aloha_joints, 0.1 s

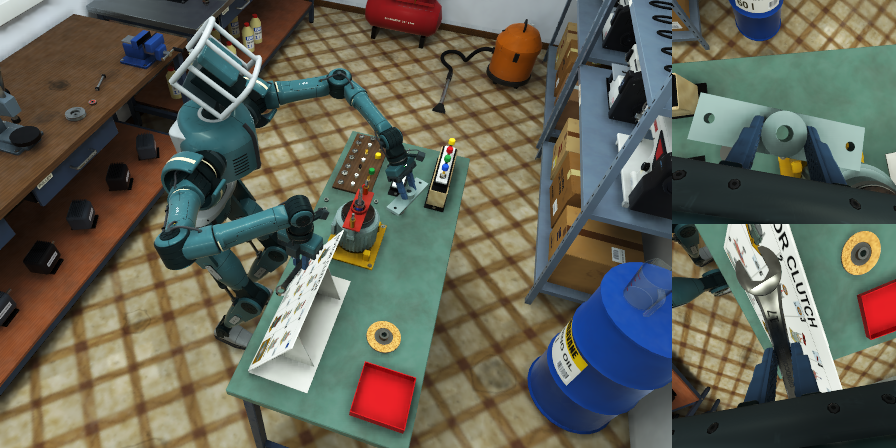R joints 128 64 -111 100 -72 100 -44, 430 -346 1101, 0 0 -100, 98 -20 0, 17. L joints 99 31 -106 75 -91 54 25, 652 149 973, 45 -18 -87, -37 -93 0, 46. Torso joints 384. Base. Camera 699 -1061 2150, -16 63 -76, 96 29 4
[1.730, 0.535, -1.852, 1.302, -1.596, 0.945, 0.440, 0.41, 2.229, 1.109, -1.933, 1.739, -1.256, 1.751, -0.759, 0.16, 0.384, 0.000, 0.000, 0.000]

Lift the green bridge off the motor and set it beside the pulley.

[1.598, 0.521, -1.867, 1.202, -1.617, 0.822, 0.334, 0.32, 2.225, 1.113, -1.936, 1.746, -1.260, 1.745, -0.757, 0.00, 0.388, 0.000, 0.000, 0.000]
